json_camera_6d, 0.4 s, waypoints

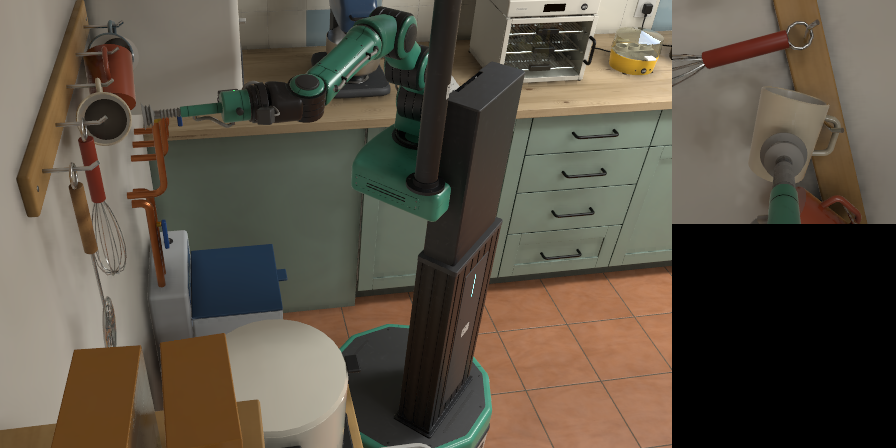R -312 -174 1138, -95 15 -26, -1 -88 -47, 40. Camera 1419, 3 -79 -61
{"arm": {"position": [-0.312, -0.174, 1.138], "rotation": [0.298, 0.443, -0.846, -0.014, -0.884, -0.468], "gripper": 0.040}}

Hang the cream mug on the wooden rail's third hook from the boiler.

{"arm": {"position": [-0.242, -0.197, 1.171], "rotation": [0.294, 0.447, -0.845, -0.007, -0.883, -0.469], "gripper": 0.040}}
